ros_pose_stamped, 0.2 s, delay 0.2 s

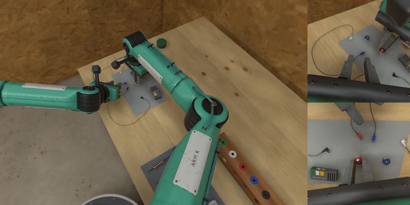R 720 -140 35, -2 5 -100, 69 73 2, 16. L 665 -53 64, 77 -16 -61, -20 -98 0, 25. Camera 190 -278 725, 51 7 -86, 9 -100 -2
right_pose: {position: {x: 0.7196, y: -0.1395, z: 0.0354}, orientation: {x: -0.368, y: -0.929, z: -0.019, w: 0.021}}
right_gripper: {position: 0.0163}
left_pose: {position: {x: 0.6647, y: -0.0526, z: 0.0640}, orientation: {x: 0.894, y: -0.090, z: 0.438, w: 0.043}}
left_gripper: {position: 0.0250}

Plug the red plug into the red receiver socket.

right_pose: {position: {x: 0.7247, y: -0.1318, z: 0.0354}, orientation: {x: -0.280, y: -0.959, z: -0.010, w: 0.044}}
right_gripper: {position: 0.0001}
left_pose: {position: {x: 0.6778, y: -0.0891, z: 0.0461}, orientation: {x: 0.894, y: -0.090, z: 0.438, w: 0.043}}
